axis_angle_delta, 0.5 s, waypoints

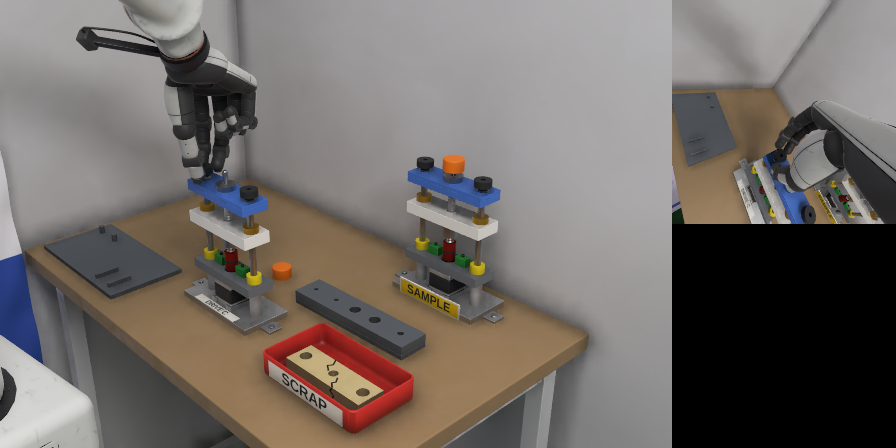R 553 151 219, -1 -1 -100, 88 48 -1, 28, tips 21 42 177, 33 91 178, 9 92 178, -14 57 94, -30 56 85. Base. Camera -166 -754 651, 67 61 -42, 66 -75 -1

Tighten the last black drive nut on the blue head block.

position: 0.1 0.0 0.1; rotation: 0.02 0.00 1.00 31.1; gripper: 2.8; thumb: 0.0 0.0 0.0; middle: 0.0 0.0 0.0; little: 0.0 0.0 0.0
base: 0.0 0.0 0.0
